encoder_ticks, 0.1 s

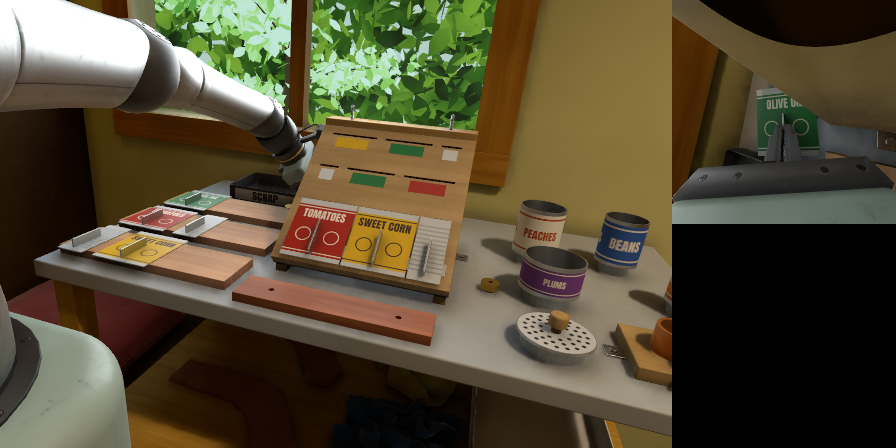R joints -24 91 -58 32 27 45 99, 858 41 41, 49 -44 -76, -87 -22 -43, 2. Torso joints 576. Base. Camera -46 -257 326, 90 27 -34, 31 -95 6
1773,3084,1391,2408,2353,2555,3179,2,576,0,0,2048

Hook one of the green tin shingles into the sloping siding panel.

1757,3048,1390,2417,2346,2583,3173,0,576,0,0,2048
